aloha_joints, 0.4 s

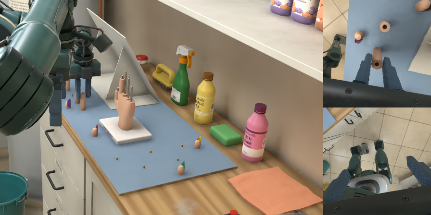R joints 134 45 -87 127 -44 97 -94, 253 -139 349, 0 0 -100, 0 -100 0, 110. L joints 89 105 -102 106 -94 78 -69, 282 549 67, 0 1 -100, 94 34 0, 22. Torso joints 447. Base. Camera 318 -960 735, 14 89 -42, 99 -12 7
[1.555, 1.831, -1.773, 1.845, -1.633, 1.363, -1.198, 0.20, 2.334, 0.783, -1.514, 2.216, -0.775, 1.698, -1.640, 1.00, 0.447, 0.000, 0.000, 0.000]

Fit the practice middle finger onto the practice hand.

[1.551, 1.830, -1.774, 1.845, -1.633, 1.358, -1.198, 0.00, 2.334, 0.783, -1.514, 2.216, -0.775, 1.698, -1.639, 1.00, 0.447, 0.000, 0.000, 0.000]
